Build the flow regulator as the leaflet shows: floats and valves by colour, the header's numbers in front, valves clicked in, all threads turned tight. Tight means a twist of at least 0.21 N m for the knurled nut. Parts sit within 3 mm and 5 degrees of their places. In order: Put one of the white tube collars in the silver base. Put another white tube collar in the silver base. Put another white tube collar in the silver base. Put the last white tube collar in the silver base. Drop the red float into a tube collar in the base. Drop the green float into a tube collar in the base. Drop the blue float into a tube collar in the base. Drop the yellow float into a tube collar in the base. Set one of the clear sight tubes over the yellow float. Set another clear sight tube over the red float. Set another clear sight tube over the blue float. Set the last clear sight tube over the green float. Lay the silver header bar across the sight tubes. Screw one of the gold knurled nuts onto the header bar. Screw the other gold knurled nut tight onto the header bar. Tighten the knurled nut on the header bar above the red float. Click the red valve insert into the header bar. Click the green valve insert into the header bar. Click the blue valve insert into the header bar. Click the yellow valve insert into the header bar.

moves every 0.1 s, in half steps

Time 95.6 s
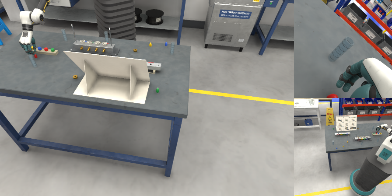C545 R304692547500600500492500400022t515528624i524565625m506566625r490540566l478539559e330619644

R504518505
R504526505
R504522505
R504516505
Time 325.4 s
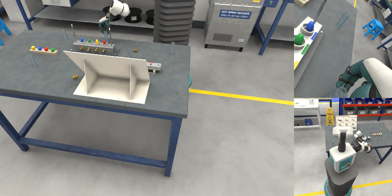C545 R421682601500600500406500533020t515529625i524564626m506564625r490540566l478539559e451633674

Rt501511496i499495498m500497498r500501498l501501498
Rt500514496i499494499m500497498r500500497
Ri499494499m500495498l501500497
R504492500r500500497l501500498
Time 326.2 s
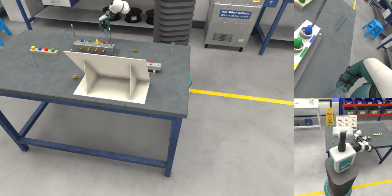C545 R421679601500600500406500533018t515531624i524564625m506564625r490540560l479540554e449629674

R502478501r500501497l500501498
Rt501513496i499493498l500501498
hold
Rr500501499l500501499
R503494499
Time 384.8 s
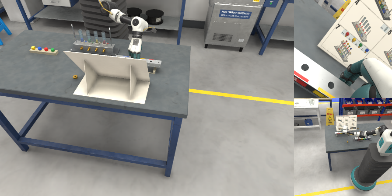C545 R485687518500600500483500401034t516522624i523571626m507571625r490541558l479540552e432639602

Rt502528491i499486496r500501499l500501499
R498478504500498500500
R498456504500496500500
R492428507500490500500r500501499l500501499
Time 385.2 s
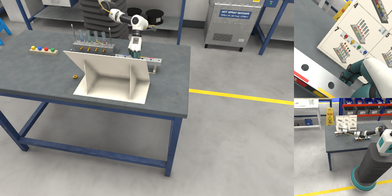C545 R485683518500600500485500401034t516522624i524571625m507571625r490541557l478541551e432639602

R484402512500482500500
R478398515500478500500
R479412514500482500500
R484442509500488500500
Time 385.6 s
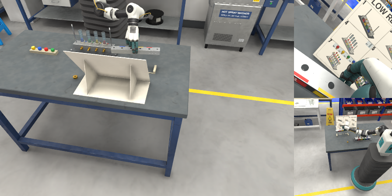C545 R481667520500600500497500400034t516522624i524571625m507571625r490542556l478542551e423639598

R493468505
hold
hold
hold
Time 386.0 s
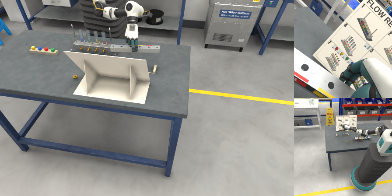C545 R481666520500600500499500400034t516522624i524571625m507571625r490542556l478542551e421639597

B500501499
B496505491
B488514476
B481524459
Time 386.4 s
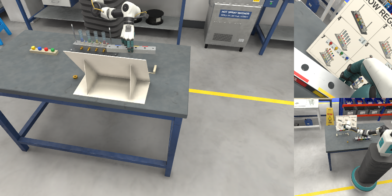C545 R471667521499600501494501400034t516522624i524571625m507571625r490542556l478542551e417639600

B476532445
B472537437
B470539434
B472537436
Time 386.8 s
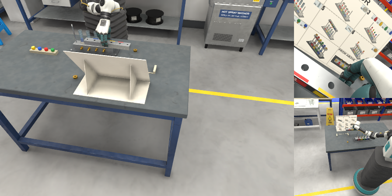C545 R436665532500600500478500402034t516522624i524571625m507571625r490542556l478542551e394639618

R505498496 B475533442
B480525455
B487516471
B495507488
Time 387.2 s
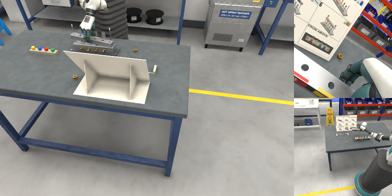C545 R409665544500600500465500406034t516522624i524571625m507571625r490542556l478542551e380639635

hold
hold
hold
hold
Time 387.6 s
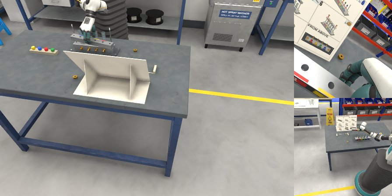C545 R409666542500600500464500407034t516522624i524571625m507571625r490542556l478542551e380639635

hold
hold
hold
hold
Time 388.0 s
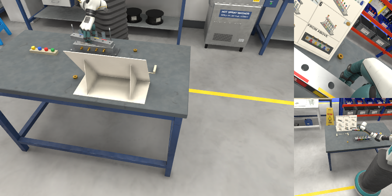C545 R409665543500600500464500407034t516522624i524571625m507571625r490542556l478542551e380639635

hold
hold
R491470520500492500500
R480450537498482499500
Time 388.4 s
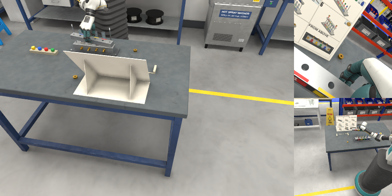C545 R408664545500600500467500406034t516522624i524571625m507571625r490542556l478542551e378639635

R470430559498474499500
R465424581498472499500
R474430602498476499500
R486446613500484500500
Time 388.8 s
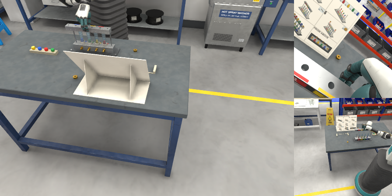C545 R402652560500600497483498401034t516522624i524571625m507571625r490542556l478542551e352634636

R500468600
R507484575
R507492541
R505494516
